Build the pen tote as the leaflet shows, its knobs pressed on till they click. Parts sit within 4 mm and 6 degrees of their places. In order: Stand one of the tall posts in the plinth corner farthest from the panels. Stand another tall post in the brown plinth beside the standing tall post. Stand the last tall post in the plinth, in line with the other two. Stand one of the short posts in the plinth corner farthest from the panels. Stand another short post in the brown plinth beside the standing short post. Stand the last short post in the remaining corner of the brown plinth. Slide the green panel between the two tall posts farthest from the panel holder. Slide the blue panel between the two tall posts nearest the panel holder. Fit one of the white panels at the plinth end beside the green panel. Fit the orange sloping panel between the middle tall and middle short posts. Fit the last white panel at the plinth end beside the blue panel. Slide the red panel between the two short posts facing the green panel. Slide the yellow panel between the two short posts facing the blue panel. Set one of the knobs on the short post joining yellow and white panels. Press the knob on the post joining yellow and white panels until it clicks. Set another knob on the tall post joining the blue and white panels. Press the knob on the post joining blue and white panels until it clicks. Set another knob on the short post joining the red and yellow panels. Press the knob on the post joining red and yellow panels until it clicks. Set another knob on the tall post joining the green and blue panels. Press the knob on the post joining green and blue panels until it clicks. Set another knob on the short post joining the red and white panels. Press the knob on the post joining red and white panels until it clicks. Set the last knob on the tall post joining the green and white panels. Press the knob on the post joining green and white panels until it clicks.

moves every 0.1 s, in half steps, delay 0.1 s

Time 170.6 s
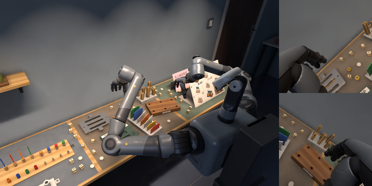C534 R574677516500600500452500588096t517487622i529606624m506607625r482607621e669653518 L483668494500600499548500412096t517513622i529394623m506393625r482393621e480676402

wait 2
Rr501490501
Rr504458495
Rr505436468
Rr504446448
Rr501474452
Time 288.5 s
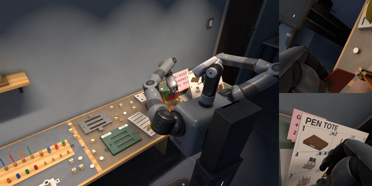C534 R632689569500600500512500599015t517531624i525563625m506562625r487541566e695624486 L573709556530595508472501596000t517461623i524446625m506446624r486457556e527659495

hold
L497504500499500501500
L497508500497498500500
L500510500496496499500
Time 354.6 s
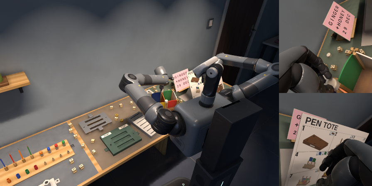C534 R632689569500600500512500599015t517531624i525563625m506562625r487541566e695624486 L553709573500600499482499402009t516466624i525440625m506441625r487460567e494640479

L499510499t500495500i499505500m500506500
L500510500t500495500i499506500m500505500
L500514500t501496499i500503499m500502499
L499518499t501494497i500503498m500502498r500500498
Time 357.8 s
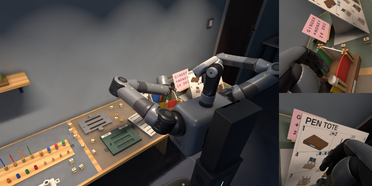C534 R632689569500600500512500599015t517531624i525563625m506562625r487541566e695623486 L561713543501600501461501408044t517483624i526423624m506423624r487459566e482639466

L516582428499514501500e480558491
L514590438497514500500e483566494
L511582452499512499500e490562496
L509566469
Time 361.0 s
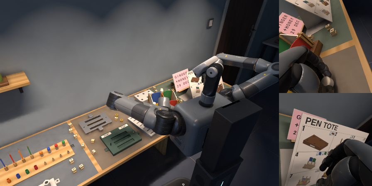C534 R632689569500600500512500599015t517531624i525563625m506562625r487541566e695623486 L566738524500600499448499415016t517469623i525437624m506436624r487459560e477660464

L535428564500510500500
L541434578500510500500r500499498
L545440582501510499500
L544446584501510499500
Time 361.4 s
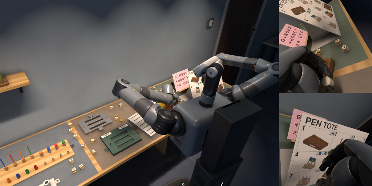C534 R632689569500600500512500599015t517531624i525563625m506562625r487541566e695623486 L574723538500600499442499418016t517469623i525437624m506436624r487459557e485645472

L544456584500510500500r500498499
L545470588501510501500e573480545
L541492575503508500500e565498540
L522514545501504499500
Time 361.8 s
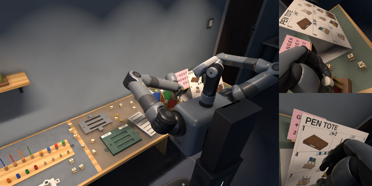C534 R632689569500600500512500599015t517531624i525563625m506562625r487541566e695623486 L584715556500600500436500423016t517469623i525437624m506436624r486457556e500638482

L506524517
L497518503
L499506499
hold
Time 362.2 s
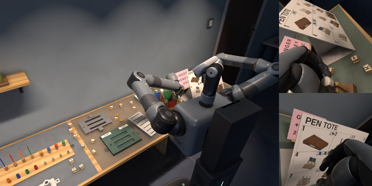C534 R632689569500600500512500599015t517531624i525563625m506562625r487541566e695623486 L585719560501600500435500424016t517469623i525437624m506436624r486457556e505641486

hold
L499502499
L499506499
L500510497
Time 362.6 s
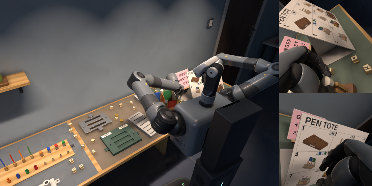C534 R632689569500600500512500599015t517531624i525563625m506562625r487541566e695623486 L586719560501600500435500424016t517469623i525437624m506436624r486457556e505641486

L500512497500500503500
L500512497
L500510500
L500510500
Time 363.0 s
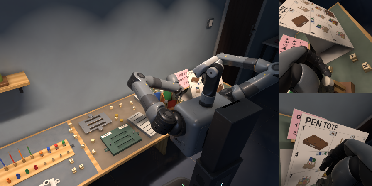C534 R632689569500600500512500599015t517531624i525563625m506562625r487541566e695623486 L586722560499600500435499424016t517469623i525437624m506436624r486457556e505642486

L500508500
hold
hold
Lt502479493i499511496m500512495
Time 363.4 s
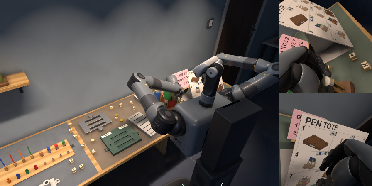C534 R632689569500600500512500599015t517531624i525563625m506562625r487541566e695623486 L586723560499600500435500424016t517469623i525437624m506436624r486457556e505643487

L499498499t501490498i500505499m500505498
Lt500501500i500499500m500499500
L500496500
Lt500501500i500498500m500498500
L500496500t500501500i500498500m500498500
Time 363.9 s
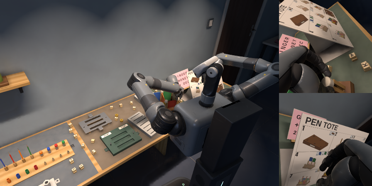C534 R632689569500600500512500599015t517531624i525563625m506562625r487541566e695623486 L585723560499600500435499424019t516471623i525435625m506435625r486457556e505643487

L500494500t500502500i500497500m500497500
L500492500
L499486501i500499500m500499500r500501502
L497482500t500501500r500501505
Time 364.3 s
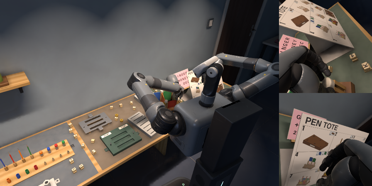C534 R632689569500600500512500599015t517531624i525563625m506562625r487541566e695623486 L586721560499600500435499424024t516473623i525433625m506432625r486457556e505642486

L496480501500500497500t500501500r500501505
L494482503r500501505
L494488503i500499500r500501505
Lr500501505
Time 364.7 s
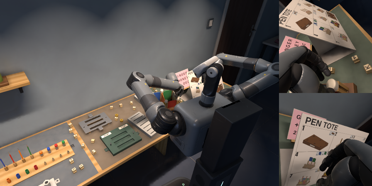C534 R632689569500600500512500599015t517531624i525563625m506562625r487541566e695623486 L585718560500600500435500424025t516474623i525433625m506432625r487458561e504641485

Lr500501504
hold
Lt500498500i500503500m500503500
Lt500496500i500505500m500505500
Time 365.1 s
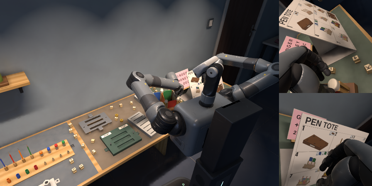C534 R632689569500600500512500599015t517531624i525563625m506562625r487541566e695623486 L584717561501600500435500424025t516474623i525432625m506432625r487460566e504641485

L500502500m500505500
Lt500496500i500505500m500505500
L500504500t500496500i500505500m500505500
L500506500i500505500m500505500
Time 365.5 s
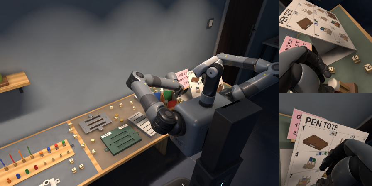C534 R632689569500600500512500599015t517531624i525563625m506562625r487541566e695623486 L584717561500600500435500424015t516469623i525437625m506438625r487460567e504641485

L501508501t500496500i499505500m500505500
L503510500t500496500i499505500m500505500
L501510499t500496500i499505500m500505500
L499510499t500496500i499506500m500506500e506498503
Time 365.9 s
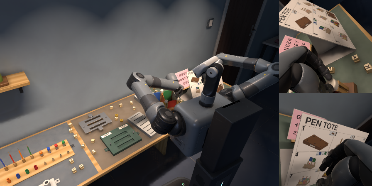C534 R632689569500600500512500599015t517531624i525563625m506562625r487541566e695623486 L585719561501600500435500424005t516465623i524443625m506444625r487460567e504642486

L499514499t500496500i500500499
L499518499t500496500i500499500
L497524497t501496499i500504499m500502499
L497528497t501493498i499506499m500503498r500500499
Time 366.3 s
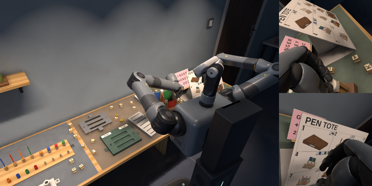C534 R632689569500600500512500599015t517531624i525563625m506562625r487541566e695623486 L585720561501600501435501424000t516463624i524445624m506448625r487460567e505641486

L497532497r500500498
L500502503500500500500r500500497
hold
hold
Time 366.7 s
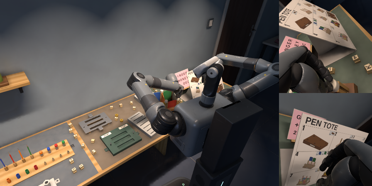C534 R632689569500600500512500599015t517531624i525563625m506562625r487541566e695623486 L585719561501600501435502424000t517461623i524448625m506450623r487460564e505642486

hold
hold
hold
L499502501
L499488501
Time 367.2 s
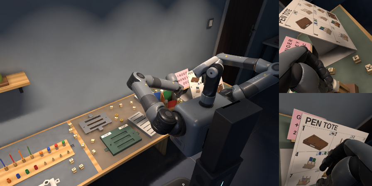C534 R632689569500600500512500599015t517531624i525563625m506562625r487541566e695623486 L585719561501600502435502424000t517461623i524449624m506450623r487460564e505642486

L500476500
L500478500t501495498i500504499m500502500r500500499
Lt501494498m500503500
Lt501493497i500505498m500503499
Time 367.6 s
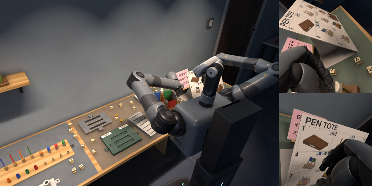C534 R632689569500600500512500599015t517531624i525563625m506562625r487541566e695623486 L585716562501600501435502424000t517460623i524449625m506450623r487460563e504640485

Lt501491497m500503498r500499499
R499500501t500498500i500502500m500502500 L499500499
R489492508500502500500t500492500i501507500m500508500 L486498491t501499499i500497500m500495500r500499500
R476480521500506500500t500487500i501513500m500513500 L468498484t500514501i502483501m500481502r500501503
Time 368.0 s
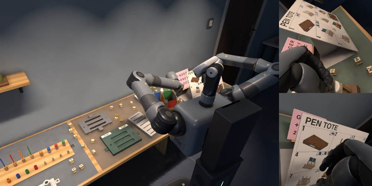C534 R632689570500600500512500599015t517531624i525563625m506563625r487541566e695623487 L585716562501600501435502424000t517459623i524449624m506451623r487459562e504640485

R455466539500510500500t500487500i501512500m500513500 L445498476t500523501i502477500m500477501r500501504e455486469
R436454555500514500500 L427498466t500523501i502478500m500477501r500501504e444482457
R426448565503514500500 L419496462i501486500m500486500e442480450
R423450568503514500500 L418496460
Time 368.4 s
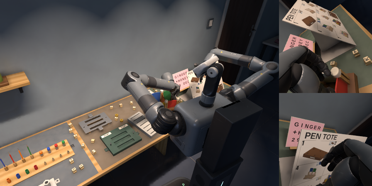C534 R624682577500600499518501598042t517518624i526576625m506576625r487541566e693630503 L574715556501600502435502424032t517478624i526429625m506430624r487460566e495638479

R421460570501514501500 L420496459i500498500
R419476569500512500500 L420496459
R419504566501510499500 L420496459
R422532563501508499500 L418496460e461482435
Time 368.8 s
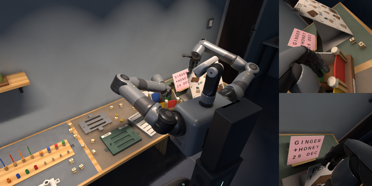C534 R607674592499600499528501596044t517516624i526577625m506578625r487541566e679645529 L557714548501600502435502424045t517484623i526423625m506423625r487460567e483635466

R429556559503510500500 L421496460e466488438
R436572555503512500500 L421494460e466492432
R439580552503512500500 L421496460e469496432
R439580552503512500500 L421496460e473498431
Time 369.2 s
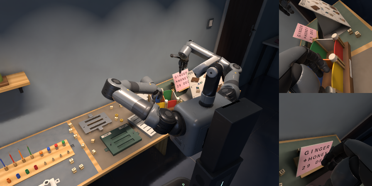C534 R591684604499600499536501593044t517516624i526577625m506578625r487541566e661653541 L540713539501600502435502424045t517484623i526423625m506423625r487460567e475633452

R438580554503512500500 L420496459e478504432
R440582554503512500500 L418496460e480504429
R442584552503512500500 L420494462
R443586551503512500500 L421494460
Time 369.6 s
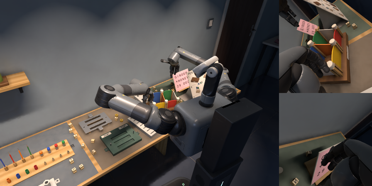C534 R578701616500600499544501590044t517516624i526577625m506578625r487541566e644660547 L522713530501600502435502424045t517484623i526423625m506423625r487460567e470633436

R448588546503508500500 L421496460
R453594544503506500500 L418496460
R462596535504504501500 L418496460
R472594528504504501500 L424496463
